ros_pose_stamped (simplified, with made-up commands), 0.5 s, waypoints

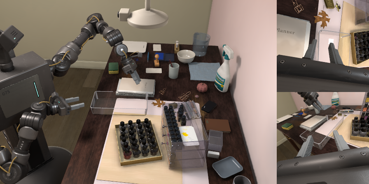R 303 216 157, 17 97 -19, 99 -16 6, 56. L 357 590 132, 57 10 -82, 54 -80 27, 34. Camera 1289 -299 1049, -57 55 -61, 69 72 -1
right_pose: {position: {x: 0.3026, y: 0.2157, z: 0.1567}, orientation: {x: -0.575, y: -0.514, z: -0.500, w: 0.394}}
right_gripper: {position: 0.0557}
left_pose: {position: {x: 0.3568, y: 0.5897, z: 0.1323}, orientation: {x: 0.899, y: 0.315, z: 0.299, w: 0.048}}
left_gripper: {position: 0.0336}

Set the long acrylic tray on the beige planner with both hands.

right_pose: {position: {x: 0.2742, y: 0.2608, z: 0.0662}, orientation: {x: -0.592, y: -0.512, z: -0.478, w: 0.398}}
left_pose: {position: {x: 0.3602, y: 0.5841, z: 0.0924}, orientation: {x: 0.908, y: 0.376, z: 0.186, w: -0.003}}
